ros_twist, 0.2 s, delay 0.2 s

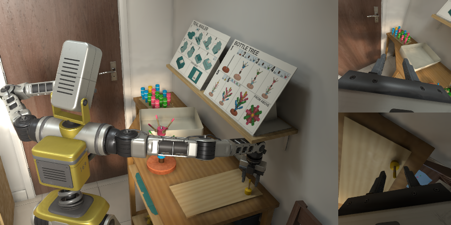R 292 -722 81, 0 0 -100, -27 -96 0, 50. L 462 142 377, 88 -12 -46, -13 -99 0, 46. Base. Camera -888 -609 1047, 86 20 -47, 24 -97 1

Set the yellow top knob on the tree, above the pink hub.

right_twist: {linear: {x: 0.000, y: 0.001, z: -0.088}, angular: {x: 0.00, y: 0.00, z: 0.00}}
right_gripper: {position: 0.050}
left_twist: {linear: {x: 0.000, y: 0.000, z: 0.000}, angular: {x: 0.00, y: 0.00, z: 0.00}}
left_gripper: {position: 0.046}
cmd_vel: {linear: {x: 0.000, y: 0.000}, angular: {z: 0.00}}
